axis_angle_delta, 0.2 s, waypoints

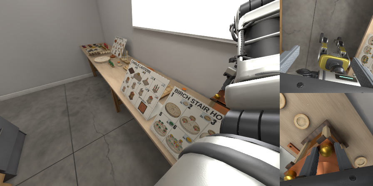R 176 -718 1046, 0 0 -100, -47 -88 0, 34. L 305 152 1414, 0 0 -100, 0 -100 0, 110. Base. Head -35 40. Camera 110 -49 1371, 63 -44 -64, -57 -82 0

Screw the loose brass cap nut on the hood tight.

right rotation: 0.00 0.00 1.00 27.5
left position: 0.0 0.0 0.0
base: 0.0 0.0 0.0
